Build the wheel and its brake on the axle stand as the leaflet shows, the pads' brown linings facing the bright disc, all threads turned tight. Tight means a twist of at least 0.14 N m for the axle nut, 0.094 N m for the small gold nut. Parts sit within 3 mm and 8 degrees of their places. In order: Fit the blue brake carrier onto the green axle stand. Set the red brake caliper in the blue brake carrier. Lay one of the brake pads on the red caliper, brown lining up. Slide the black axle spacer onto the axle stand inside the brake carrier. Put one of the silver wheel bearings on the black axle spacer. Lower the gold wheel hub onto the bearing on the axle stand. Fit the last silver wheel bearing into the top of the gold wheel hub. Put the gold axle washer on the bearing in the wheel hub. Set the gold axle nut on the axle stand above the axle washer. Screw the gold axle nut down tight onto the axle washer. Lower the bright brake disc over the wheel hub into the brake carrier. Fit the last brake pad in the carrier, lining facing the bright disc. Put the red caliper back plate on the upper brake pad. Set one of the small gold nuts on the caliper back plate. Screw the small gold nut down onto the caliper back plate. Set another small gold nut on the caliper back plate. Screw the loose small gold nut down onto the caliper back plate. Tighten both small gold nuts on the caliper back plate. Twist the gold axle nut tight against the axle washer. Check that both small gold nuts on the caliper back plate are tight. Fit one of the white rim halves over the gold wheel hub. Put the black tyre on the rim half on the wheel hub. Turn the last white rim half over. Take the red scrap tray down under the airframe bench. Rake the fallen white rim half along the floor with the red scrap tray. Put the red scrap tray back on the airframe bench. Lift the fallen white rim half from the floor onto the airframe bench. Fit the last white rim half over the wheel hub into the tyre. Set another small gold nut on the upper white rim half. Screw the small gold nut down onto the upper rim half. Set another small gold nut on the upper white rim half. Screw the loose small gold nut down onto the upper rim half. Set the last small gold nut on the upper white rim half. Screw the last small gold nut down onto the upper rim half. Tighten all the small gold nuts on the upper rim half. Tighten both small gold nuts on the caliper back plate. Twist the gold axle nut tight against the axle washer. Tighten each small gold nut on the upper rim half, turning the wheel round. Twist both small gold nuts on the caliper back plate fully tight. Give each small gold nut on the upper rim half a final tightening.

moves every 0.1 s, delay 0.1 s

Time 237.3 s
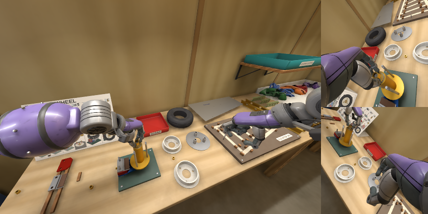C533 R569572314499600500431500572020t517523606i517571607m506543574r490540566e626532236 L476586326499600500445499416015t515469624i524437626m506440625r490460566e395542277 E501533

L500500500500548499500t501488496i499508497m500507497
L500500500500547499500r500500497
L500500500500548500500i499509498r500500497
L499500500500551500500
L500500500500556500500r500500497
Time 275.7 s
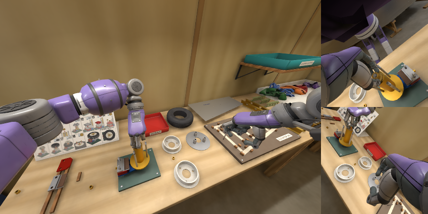C533 R569572314499600500431500572020t517523606i517571607m506543574r490540566e626532236 L476587326501600499475501597016t514469624i523438625m506439625r490458556e425537299 E501533

L497500500500444500500t501505500i500494500m500494500r500500502
L498500499500443500500m500494500r500501505e453500471
L499500500500442500500i500497500m500494500r500502506
L500500499500442500500m500498500r500502506
L500500499500444499500r500501505e465491468
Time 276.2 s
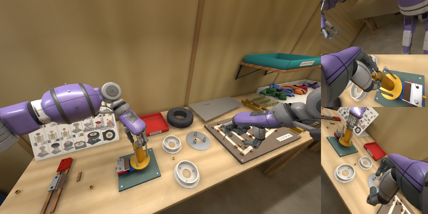C533 R569572314499600500431500572020t517523606i517571607m506543574r490540566e626532236 L476587326499600500408499540028t515474624i523432626m506431625r490459561e404537287 E501533

L500500499501448499500m500501500r500500503
L500499499501450499500m500501500
L501499499500454499500
L502499499500455500500r500500501e494505493
L502500499500454500500e502521500
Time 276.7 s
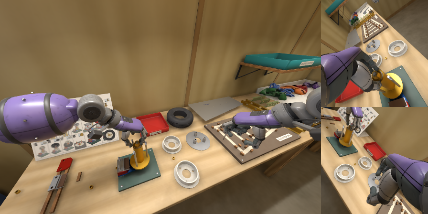C533 R569572314499600500431500572020t517523606i517571607m506543574r490540566e626532236 L476587325500600500413499451029t515475624i523432626m506431625r490460565e392532275 E501533

L501500500500452500500e508526507
L500500501501448500500
L501499501501445500500
L501499501501461500500
L501500500501483500500
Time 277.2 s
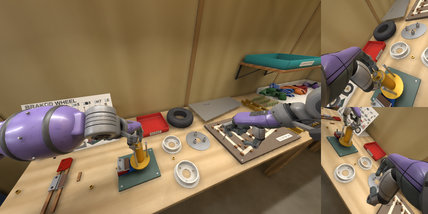C533 R569572314500600500431500572020t517523606i517571607m506543574r490540566e626532236 L476588325500600500483500401029t515475624i523432626m506431625r490460566e398542281 E501533

hold
hold
L500500500499502501500t500499500i500502500m500501500
L500500501499503500500t500496500i500505500m500505500
L500500501500504500500i500505500
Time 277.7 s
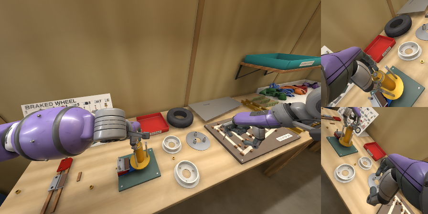C533 R569572314499600500431500572020t517523606i517571607m506543574r490540566e626532236 L476588325500600500497500400028t515475624i523432626m506432625r490460566e401543284 E501533

L499500500500505500500t500496500i500506500m500505500
L500500499500508500500t500496500i500506500m500505500e494495495
L500500499500514500500i500501499m500505500
L500501499500530500500t500497500i500500499m500499500
L499501499499546500500t500499500m500498500
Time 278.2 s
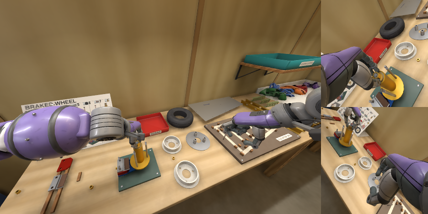C533 R569572315499600500431500572020t517523606i517571607m506543574r490540566e626532236 L476588326500600500484500401016t515469624i524437626m506439626r490460566e399542281 E501533

L499501498499551500500t500496499i499507499m500503499r500500499e482488482
L500501499500548499500t501491497i499510498m500507498r500500497
L500501500500547499500t501488496i498511497m500509497
L499500500500547499500r500500497
L499500499500548499500m500506498r500500497
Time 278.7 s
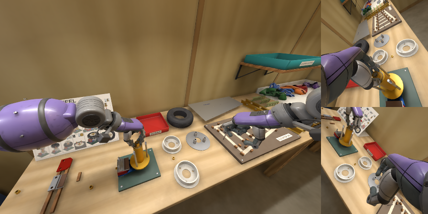C533 R569572314499600500431500572020t517523606i517571607m506543574r490540566e626532236 L476587326499600500416500446013t516466624i524438626m506440625r490460564e392538274 E501533

L500500499499552500500i499510497r500500497
L500500499499555500500r500500497e528505528
L500500498499556500500
L499500498500556500500r500499497
L499500498500557501500e543497531
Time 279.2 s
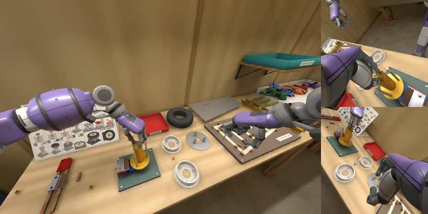C533 R569572314500600500431500572020t517523606i517571607m506543574r490540566e626532236 L476587326501600500406500533012t515465623i524437626m506440625r490460559e403540285 E501533

L499500498500557501500
L498500498499556502500r500499499e545491524
L498500498499549502500e538489518
L497500499500530502500
L497500499500511501500t501488496m500504498r500499499
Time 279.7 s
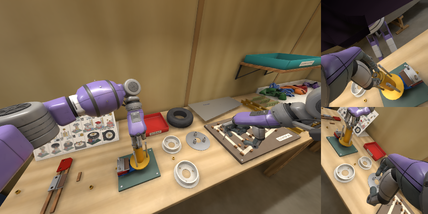C533 R569572314500600500431500572020t517523606i517571607m506543574r490540566e626532236 L477588326501600500475500597012t516467624i524439626m506441625r490458557e424538299 E501533

hold
hold
L497500500500499502500t500492498i499505499m500502499
L496500499500497502500t500498500i500501500m500501500
L496500499500493501500t500501500i500499500m500499500
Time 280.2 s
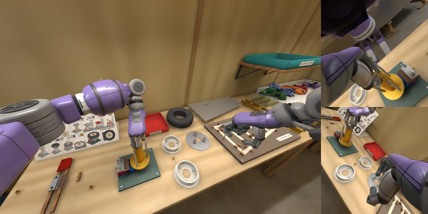C533 R569572314499600500431500572020t517523606i517571607m506543574r490540566e626533236 L477588326501600500484500599012t516467624i524438626m506442625r490457556e426537299 E501533

L497501499499488501500t500501500i500499500m500499500
L497501500499471501500t501502500i500498500m500498500e478501491
L497501500500454501500t501502500i500497500m500498500
L497501499500445501500t501505500i500494500m500493500r500501503
L498501499500442500500t499504500m500492500r500501505e453500470
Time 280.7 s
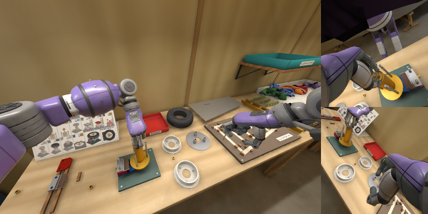C533 R569572314499600500431500572020t517523606i517571607m506543574r490540566e626532236 L476587326500600500447500585019t516470624i524436626m506438625r490457556e418537296 E501533

L499501499499442500500i500498499m500493500r500501505
L500500499499442500500t499501500m500497500r500501506
L500500498500446499500m500501500r500501505e467492470
L500499499500447499500r500501504
L500499499500451499500
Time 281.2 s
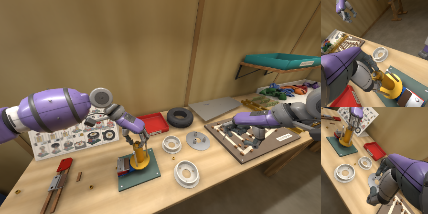C533 R569572314499600500431500572020t517523606i517571607m506543574r490540566e626532236 L476588326499600500400499501028t515474624i524432625m506430625r490459564e397536281 E501533

L501500498500454500500
L501501498500455500500e495505493
L501500499500453500500e501521499
L500500501500450499500e509526507
L501500501501446500500
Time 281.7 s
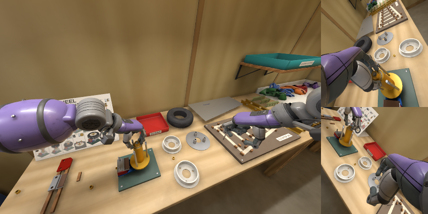C533 R569572314499600500431500572020t517523606i517571607m506543574r490540566e626532236 L476588325499600499433499425028t515474624i524432625m506432625r490460566e392537275 E501533

L501499501501445500500
L501498501501463500500
L500500501500484500500
L499501500
hold
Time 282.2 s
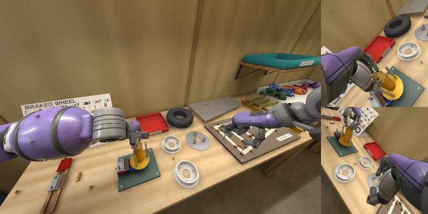C533 R569572314499600500431500572020t517523606i517571607m506543574r490540566e626532236 L476587325501600500498500400028t515474624i524432625m506432625r490460566e401544283 E501533

hold
hold
L500500500500502501500t500496500i499504500m500504500
L500500500500503501500
L500500500500504500500t500496500m500504500
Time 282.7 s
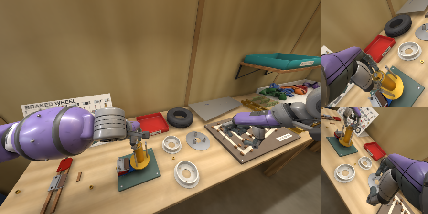C533 R569572314499600500431500572020t517523606i517571607m506543574r490540566e626532236 L476587325500600500497500400026t515473624i524433625m506433625r490460566e401544283 E501533

L500501500500505500500t500496500i500499500m500504500
L500501500500508500500m500504500
L500500499500514500500t500497500m500499500
L499500499499530500500t500496500e481491483
L499500499499546500500t499500500m500502499
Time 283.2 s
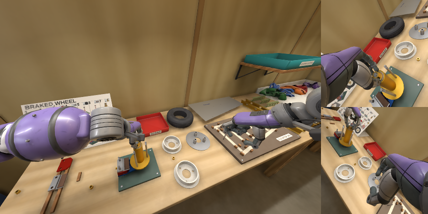C533 R569572314499600500431500572020t517523606i517571607m506543574r490540566e626532236 L476588325500600500484500401018t515468624i524434625m506436626r490460566e399543281 E501533

L499500500500552499500t500496499i500502500m500506499r500500499e482486481
L500500500500549498500t501491497i499505499m500508498r500500497
L502500499500548499500t501488496i499507499m501509497
L503499498500547499500i499507498r500500497
L502499498500548500500i500507498m501508497r500500497
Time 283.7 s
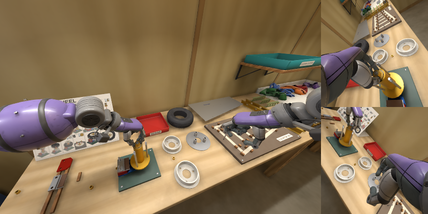C533 R569572314500600500431500572020t517523606i517571607m506543574r490540566e627532236 L476588326500600500416500446013t516463623i523434625m505437626r490460563e392538274 E501533

L501500498499552500500t500490496
L501500497499557500500t498489496m500507497r500500497
L501500496498560500500t496489496e537504533
L501500494498558501500t500491497i498508498r500499497e540500532
L499499493499540501500i498509498m501502499
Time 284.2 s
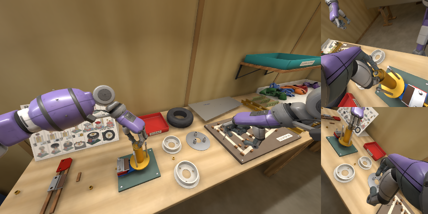C534 R569572314500600500431500572020t517523606i517571607m506543574r490540566e626532236 L476588327501600501407500535010t515462623i524434625m505441624r490460559e403541285 E501533

L499500495499517501500t502490497i499508498m501501500
L498500496499504501500i500507498r500499499
hold
hold
Lt501490497i499505499r500499499
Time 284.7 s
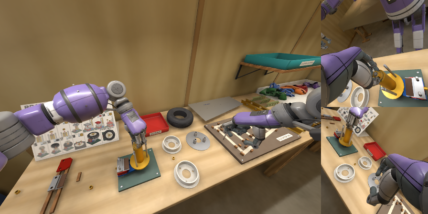C533 R569572314499600500431500572020t517523606i517571607m506543574r490540566e626532236 L476587327501600501424501565011t515464623i524435625m506442624r490458556e411541291 E501533

Lt500496499i500502500m500501500r500499500
Lt500501500i500499500m500499500r500501500
Lt500501500i500499500r500501501
Lt500501500i500498500m500498500
Lt500502500i500497500m500497500
Lt501506500i500495500m500493500r500500501
Lt501508500m501491500r500501504
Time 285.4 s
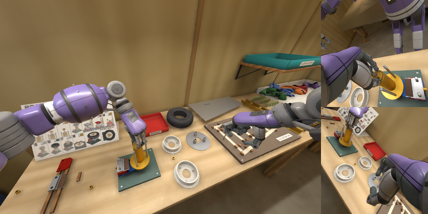C533 R569572314499600500431500572020t517523606i517571607m506543574r490540566e626532236 L476587326501600500425501566018t514468624i524431625m505438625r490458557e411541291 E501533

Li500499500m501492500r500501505
Li500502500m501496501r500501506
Lm500500501r500500505
Lt500501501
Lr500500502
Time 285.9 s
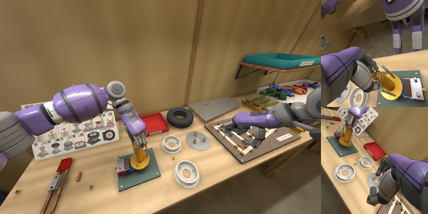C533 R569572314499600500431500572020t517523606i517571607m506543574r490540566e626532236 L476587326501600500425500566030t515475624i524431625m506430626r490460565e411541291 E501533

hold
hold
L501500500500478500500
L501500499500456501500
L499500498500445500500e461495469
L499500498500446500500
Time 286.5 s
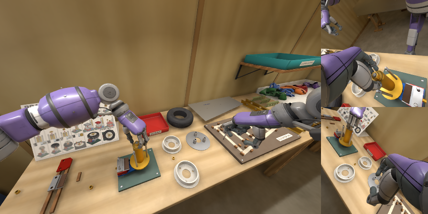C533 R569572314499600500431500572020t517523606i517571607m506543574r490540566e626532236 L476588326499600500405499532030t515476625i524431625m506430626r490460566e405542287 E501533

L500499499500447499500
L501500499500451499500
L501499499500466499500
L501499500500485499500
hold
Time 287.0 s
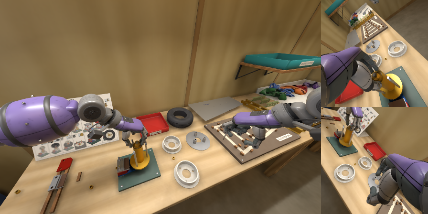C533 R569572314499600500431500572020t517523606i517571607m506543574r490540566e626532236 L476587325500600500410500456030t515476625i524431625m506430626r490460566e393538275 E501533

hold
Lt500498500i500501500m500502500
Lt500494500i500505500m500506500
hold
Lt500494500i500505500m500506500
Lt500495500i500505500m500501500
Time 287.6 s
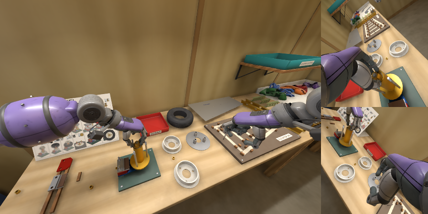C533 R569572314499600500431500572020t517523606i517571607m506543574r490540566e626532236 L476587325500600500410500456022t515471625i524435625m506435626r490460566e392538275 E501533

Lt500495500i500505500m500501499
Lt500495500i499500500
Lt500496499i499503499m500504499
Lt501492497i499506498m500507498r500500498
Lt501489496i499508498m500509497r500500497
Lt501490497i499507498m500508497r500500497
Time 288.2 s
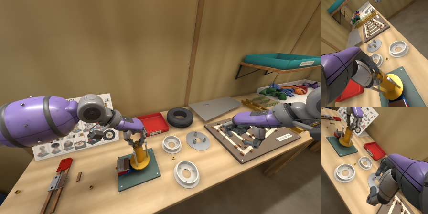C533 R569572314499600500431500572020t517523606i517571607m506543574r490540566e626532236 L476587325500600500410500456015t515466625i524438626m506436626r490460565e392538275 E501533

Lt501491497i499506498r500500497
Lr500500497
Lt501490496r500500497
Lt501488496i499506498m500509497r500500497
L499500499500500500500t501486495i498507497m500510496r500499497
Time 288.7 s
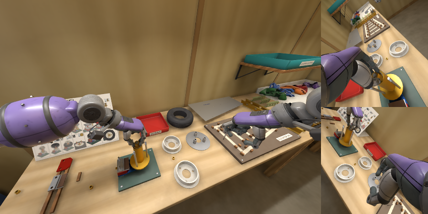C533 R569572314499600500431500572020t517523606i517571607m506543574r490540566e626532236 L476587325500600500410500456014t515466624i524438625m506436626r490460560e392538275 E501533

L500500499500504500500t502477491i498512496m500514494
L500500500500510500500t503472488i497515495m499516492
L501500500500520500500m499517492r500499499e506499507
L500500500500530500500t502477491i498511496m500514494
L501500501500537500500t501481493i498510496m501512495r499499499
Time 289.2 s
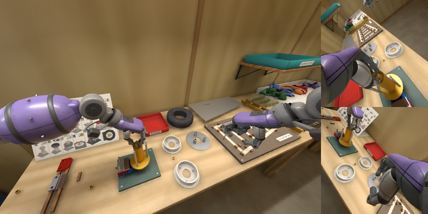C533 R569572314500600500431500572020t517523606i517571607m506543574r490540566e626533236 L476588326500600500403501474012t517465624i524439625m504437625r490458557e393538276 E501533

L501500500499540501500t498481493i498511496
L501499498499531500500t495478491i498514495m501511495r500499499
Lt492476489i498516494m502511494
L501499496500504500500t490474488i497517494m502511494
Lt489474488
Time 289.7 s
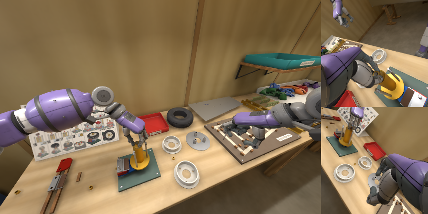C533 R569572314499600500431500572020t517523606i517571607m506543574r490540566e626532236 L476588326501600500402501519010t524464624i525438625m504440625r490457556e400541283 E501533

Lt494477490i497515495m501510495
Lt494489497i499507498m501505498
Lt500501500i501500500m500499500
Lt500501500i500499500
Lt499502500i500498500m500497500
Lt499502500i500497500m500496500
Lt499503500i500496500m500494500
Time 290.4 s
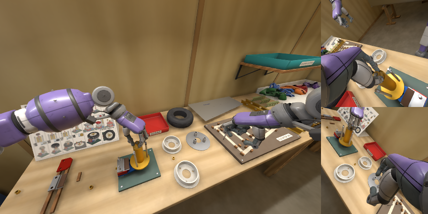C533 R569572314499600500431500572020t517523606i517571607m506543574r490540566e626532236 L477588326501600500402501520013t525466624i525436625m503440625r490457556e401541283 E501533

Lt496508500i499495500m501493500r500502504
Lt493507500m502495500r500503506
Lt493505500r500502508
hold
Lt497501500m501499500r500500504
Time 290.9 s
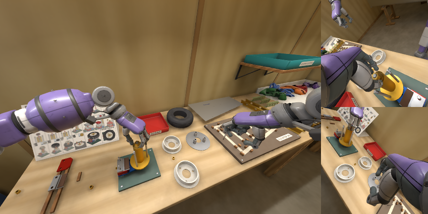C533 R569572314499600500431500572020t517523606i517571607m506543574r490540566e626532236 L477588326501600500402501521028t518474624i524431625m505431625r490460562e401541283 E501533

Lt498501500
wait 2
Ri500500501
Rt501497506i500505508m500500507
Rt502487515i501517516m499505525
Rt501475517i503527515m499530544
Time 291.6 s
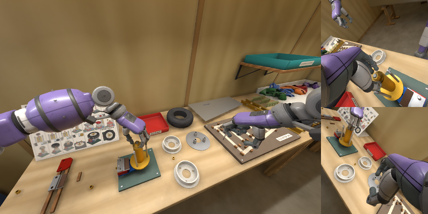C533 R569572314499600500431500572024t517521610i516575614m506543579r490540566e626532236 L477587326501600500402501521030t515475624i524431625m506430625r490460566e401541283 E501533

Rt499471509i506526506m497552540
Rt498479501i506515500m500553522
Rt497490499i504506499m503531505
Rm503515500
Rt499499500
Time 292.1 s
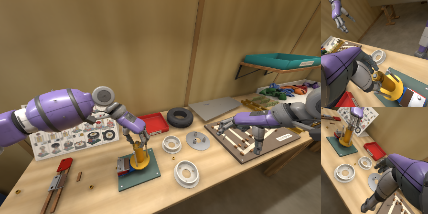C533 R569572314499600500431500572096t515488623i523606624m505601625r490540566e626532236 L477587326501600500402501521030t515475624i524431625m506430625r490460566e401541283 E501533

hold
Rm500501500
R499502502501502500500t500503501i500492501m500496500 L500497500
R497508508503509500500t500509501i500486501m500490500 L499488500
R495514514505515500500t500511501i500485501m500488500 L497478500500498501500
R494516517506518499500t500511500i500487500m500488500 L489474498500492500500e489485492
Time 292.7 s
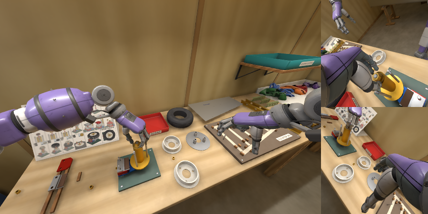C533 R569573316500600501435499576092t515492624i523597625m507601625r490540566e626533237 L477586326501600500402501521030t515475624i524431625m506430625r490460566e401540283 E501533

R494516517507518499500t500511500i500488500m500488500 L480478496500486500500
R493516516507518500500t500512500i500488500m500488500 L474486495500483500500
R493516517507518500500t500513500i500488500m500488500 L472492495500481500500
R493517518507518500500t500512500i500495500m500488500 L471496495499480500500
R494516518507518499500t500510500i500496500m500495500 L471496495499480500500
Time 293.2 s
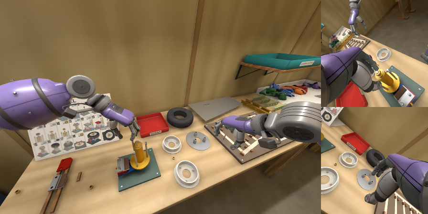C533 R566581325502599512462490592053t515511624i523576625m507581625r490540566e625537242 L467576324500600500400500497030t515475624i524430625m506430625r490460566e391534274 E501533

R494516517507519499500t500503500m500495500 L471496494500480500500
R493516518507519500500t500503500 L471496494500480500500
R493516518507519500500i500498500 L472496494500481500500
R494517518507519499500t500499500i500499500 L472496495500481500500
R494517518507519499500t500501500i500501500e481522526 L471496495500480500500
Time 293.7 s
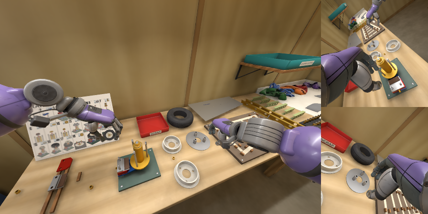C533 R562590335508597522494478597037t515520624i523572625m507573625r490540566e620547253 L452574321501600500408500462030t515475624i524430625m506430625r490460566e381532258 E501533

R493517517507518499500i500501500 L472496495500481500500
R493516518507518499500t500502500 L472496495500481500500
R493518518507518499500 L477497496500484500500
R493517518507519499500 L487498498500491500500
R493517518506519499500
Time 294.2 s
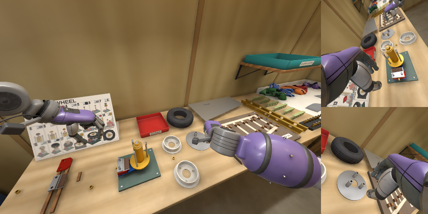C533 R559599344518594529525467591037t515521624i523573625m507572625r490540566e608559266 L437572319501600500426501433030t515475624i524430625m506430625r490460566e376531243 E501533

R493517518506518499500 L500500500
R493517518507518499500e466517520
R493517518507518500500e464515519
R493516518507518500500e463514517
R493517518506518499500 L500501500
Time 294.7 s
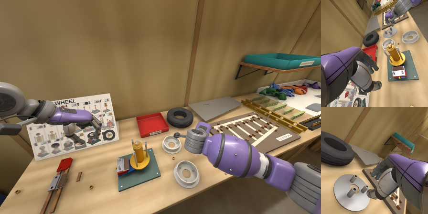C533 R556607354529590532553457573036t515521624i523573625m507572625r490540566e591570277 L436572318501600500427501431030t515475624i524430625m506430625r490460566e376531242 E501533

R494515516505515499500
R496508509503509500500
hold
R501500499501500500500
hold
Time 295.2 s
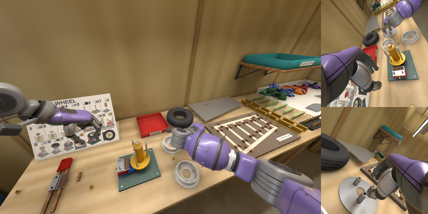C533 R554613360537588531567452557036t515521624i523573625m507572625r490540566e577574282 L436572318501600500427501431030t515475624i524430625m506430625r490460566e376531242 E501533

R500500500
R499503500
R498513499
R498524497
R498528498
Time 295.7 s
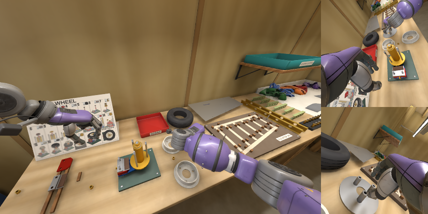C533 R554615360537587532566451557036t515521624i523573625m507572625r490540566e577575281 L436572318501600500427501431030t515475624i524430625m506430625r490460566e376531242 E501533

R499525499
R500518500
R500512500e498501500
hold
hold
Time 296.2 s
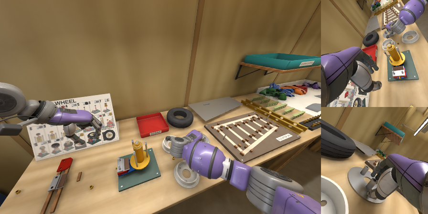C533 R553626359537587532566451557035t515522624i523573625m507572625r490540566e574579280 L436572318501600500427501431030t515475624i524430625m506430625r490460566e376531242 E501533

hold
Rt500503500i500496500m500496500
Rt500504500i500495500m500495500
Ri500495500m500495500
Rt500504500i500495500m500495500
Ri500495500m500495500
